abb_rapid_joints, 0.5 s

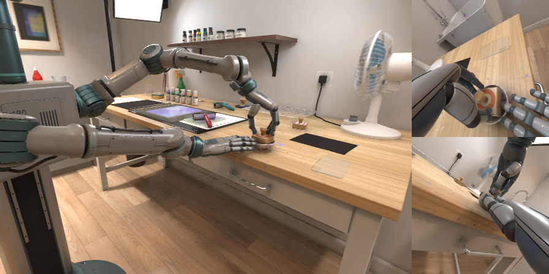R joints 93 -5 74 70 16 27 -98, 594 309 79, 33 47 -82, 61 56 56, 26, tips 56 104 74, 27 140 92, 5 150 97, -18 141 93, -40 120 81. L joints 139 43 29 72 -54 -57 46, 675 385 178, 0 1 -100, -96 -26 0, 34, tips 15 -22 122, 21 -78 123, 4 -65 123, -12 -65 120, -28 -90 104. Torso joints 579. Camera 828 -315 383, -44 84 -31, 89 46 1
T_ROB_R: MoveAbsJ [93.3,-5.1,73.6,69.5,15.8,27.4,-97.6], vmax, fine, tool0;
T_ROB_R: g_MoveTo 25.9;
T_ROB_R: Set_thumb [55.9,103.9,74.1];
T_ROB_R: Set_index [27.2,139.8,92.0];
T_ROB_R: Set_middle [4.6,149.8,96.6];
T_ROB_R: Set_ring [-17.8,141.4,92.7];
T_ROB_R: Set_little [-39.9,120.3,81.1];
T_ROB_L: MoveAbsJ [139.2,42.8,29.2,72.3,-53.8,-57.4,46.2], vmax, fine, tool0;
T_ROB_L: g_MoveTo 34.3;
T_ROB_L: Set_thumb [15.5,-21.9,122.2];
T_ROB_L: Set_index [20.9,-77.6,123.2];
T_ROB_L: Set_middle [4.0,-64.8,122.8];
T_ROB_L: Set_ring [-12.5,-64.9,119.6];
T_ROB_L: Set_little [-27.7,-90.1,103.9];
Set_torso [579.2];

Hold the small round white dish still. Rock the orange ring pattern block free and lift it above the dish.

T_ROB_R: MoveAbsJ [93.2,-5.1,73.6,69.5,15.7,27.4,-97.5], vmax, fine, tool0;
T_ROB_R: g_MoveTo 25.5;
T_ROB_R: Set_thumb [56.7,104.0,74.4];
T_ROB_R: Set_index [27.2,139.8,92.1];
T_ROB_R: Set_middle [4.6,149.8,97.7];
T_ROB_R: Set_ring [-17.6,141.5,92.5];
T_ROB_R: Set_little [-40.0,120.4,81.1];
T_ROB_L: g_MoveTo 15.6;
T_ROB_L: Set_thumb [15.4,-30.5,122.2];
T_ROB_L: Set_index [20.9,-63.8,123.3];
T_ROB_L: Set_middle [4.0,-55.2,122.9];
T_ROB_L: Set_ring [-12.5,-53.6,119.6];
T_ROB_L: Set_little [-27.6,-90.5,104.2];
